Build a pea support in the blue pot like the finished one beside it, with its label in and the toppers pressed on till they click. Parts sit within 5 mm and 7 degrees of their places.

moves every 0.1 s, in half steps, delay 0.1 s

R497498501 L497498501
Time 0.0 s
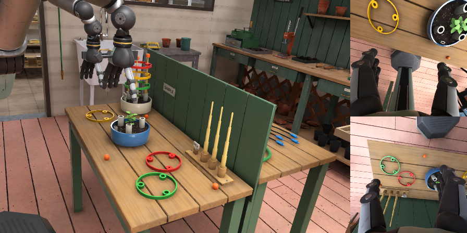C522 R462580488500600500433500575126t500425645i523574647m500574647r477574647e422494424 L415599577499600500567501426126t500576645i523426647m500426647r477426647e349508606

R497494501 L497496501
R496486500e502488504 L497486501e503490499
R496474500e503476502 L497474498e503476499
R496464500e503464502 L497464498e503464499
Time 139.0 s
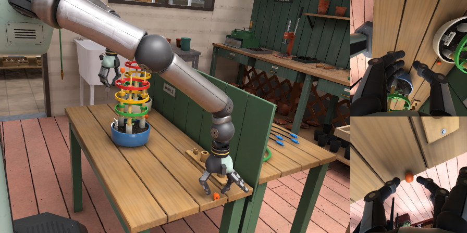C522 R551657460506600500599494515034t500473645i523602630m500524646r477601631e488538443 L425613615496600500573503568017t500518645i523483646m500483647r477483646e372502643

R500510500t500501500m500501500r500503497
hold
Rt500500501
Rm500500501r500502498
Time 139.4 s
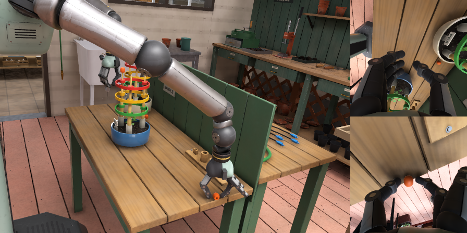C522 R551660460505600500599495515031t500474644i523602630m500523646r477601631e488542448 L425613616496600500573504568017t500518645i523483646m500483647r477483646e372502643

Rt500504501m500496501
hold
Rt500505500m500495500
Rt500506500m500494500
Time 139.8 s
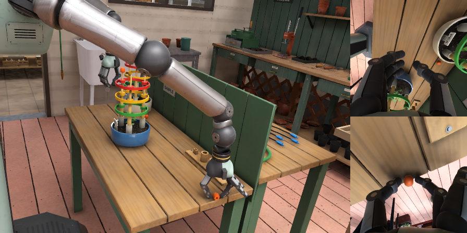C522 R551660460505600500599495515027t500476645i523601630m500521647r477600632e488542448 L425613616496600500573503568017t500518645i523483646m500483647r477483646e372502643

Rt500506500m500494500
Rt500506500m500494500
Rt500503499m500496498
Rt500506497i500499501m500489495r500501499
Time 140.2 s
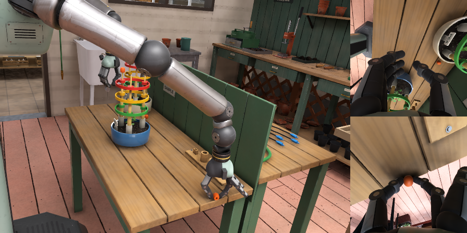C522 R551660460505600500599495515018t500481646i523601630m500517648r477600632e488542448 L425613616496600500573503568017t500518645i523483646m500483647r477483646e372502643

Rt500510495i500496504m500483492r500497502
Rt500512495i500493506m500482492r500494504
Ri500493506r500494505
Ri500493505r500497502
